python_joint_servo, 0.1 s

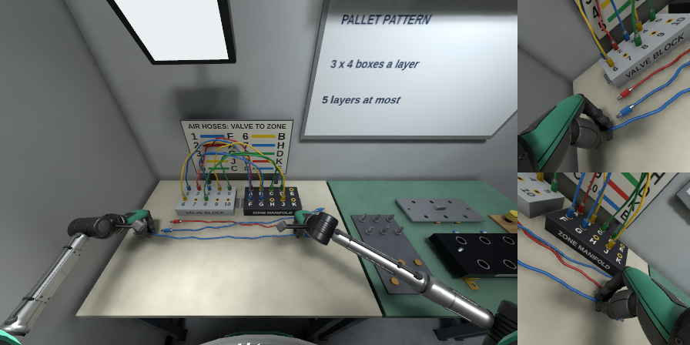R joints 20 43 -52 110 12 -65 60, 430 -143 31, -1 3 -100, 100 -1 -1, 1, tips 15 36 126, 24 52 126, 6 53 126, -10 40 58, -21 40 52. L joints -9 36 9 98 40 -56 -2, 433 406 31, -1 -3 -100, -100 0 1, 1, tips 15 -35 125, 24 -50 126, 7 -52 126, -10 -41 58, -22 -41 52. Torso joints 399. Base. Head 0 40. Camera 91 1 617, 76 0 -65, 0 -100 0
right.servo_j([0.356, 0.756, -0.912, 1.926, 0.204, -1.138, 1.045])
right.gripper.move(0.001)
right.move_thumb(0.015, 0.036, 0.126)
right.move_index(0.024, 0.052, 0.126)
right.move_middle(0.006, 0.053, 0.126)
right.move_ring(-0.010, 0.040, 0.058)
right.move_little(-0.021, 0.040, 0.052)
left.servo_j([-0.159, 0.630, 0.152, 1.717, 0.697, -0.973, -0.037])
left.gripper.move(0.001)
left.move_thumb(0.015, -0.035, 0.125)
left.move_index(0.024, -0.050, 0.126)
left.move_middle(0.007, -0.052, 0.126)
left.move_ring(-0.010, -0.041, 0.058)
left.move_little(-0.022, -0.041, 0.052)
torso.move(0.399)
base.move(0.000, 0.000, 0.000)
head.move(0.001, 0.699)

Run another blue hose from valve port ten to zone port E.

right.servo_j([0.426, 0.764, -0.871, 1.921, 0.297, -1.173, 0.980])
right.gripper.move(0.000)
right.move_thumb(0.016, 0.054, 0.121)
right.move_index(0.022, 0.045, 0.124)
right.move_middle(0.006, 0.046, 0.123)
right.move_ring(-0.010, 0.040, 0.057)
left.servo_j([-0.060, 0.642, 0.113, 1.735, 0.669, -1.059, 0.018])
left.gripper.move(0.000)
left.move_thumb(0.016, -0.051, 0.120)
left.move_index(0.022, -0.044, 0.123)
left.move_middle(0.006, -0.047, 0.123)
left.move_ring(-0.010, -0.042, 0.057)
left.move_little(-0.022, -0.042, 0.051)
